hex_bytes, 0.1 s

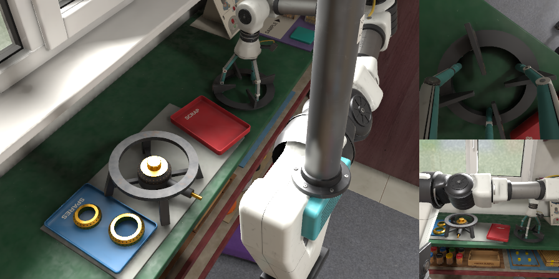R 137 949 1138, -1 100 -1, -48 -1 -88, 135, tips 0 -75 206, 63 36 206, -64 37 206. Base. Camera 966, 2 73 69, 100 -2 0

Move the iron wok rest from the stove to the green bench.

7FC801809800800800000800800800800800800800800800800800800
